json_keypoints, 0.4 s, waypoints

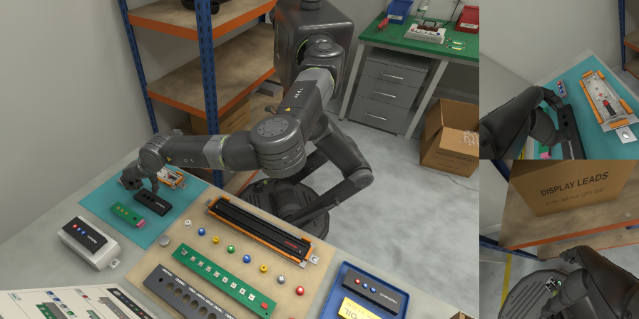R 71 -257 508, 36 66 -66, 42 -75 -51, 96, tips 15 -12 123, 21 106 124, 4 106 125, -13 107 122, -28 104 102. L 537 310 855, -1 0 -100, -87 50 1, 42, tips 15 -19 124, 24 -76 125, 6 -76 125, -10 -40 66, -22 -39 59. Base. Camera 315 911 1502, -7 -73 -68, -99 11 -1
{"right": {"points": [28.2, -336.2, 587.1, 46.7, -214.0, 537.3, 96.0, -300.6, 478.0], "thumb": [15.0, -12.1, 123.1], "index": [21.1, 105.7, 124.2], "middle": [4.0, 106.3, 125.3], "ring": [-12.5, 106.7, 121.6], "little": [-28.1, 104.4, 102.2]}, "left": {"points": [538.2, 309.1, 975.1, 510.3, 325.2, 855.4, 564.4, 293.9, 854.9], "thumb": [14.9, -18.6, 124.3], "index": [24.2, -75.9, 125.3], "middle": [6.4, -76.4, 125.1], "ring": [-9.6, -39.9, 65.6], "little": [-21.7, -39.1, 59.3]}, "base": [0.0, 0.0, 0.000]}

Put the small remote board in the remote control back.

{"right": {"points": [28.6, -336.5, 587.0, 47.1, -214.2, 537.3, 96.3, -300.8, 477.9], "thumb": [14.9, -12.0, 123.1]}, "left": {"points": [558.0, 330.9, 974.7, 526.5, 329.2, 854.7, 589.8, 332.3, 854.7], "thumb": [15.0, -18.2, 124.4], "index": [23.6, -76.1, 125.8], "middle": [6.5, -76.3, 125.2], "ring": [-9.7, -39.9, 65.7], "little": [-21.1, -39.8, 59.3]}, "base": [-0.1, -0.1, 0.000]}
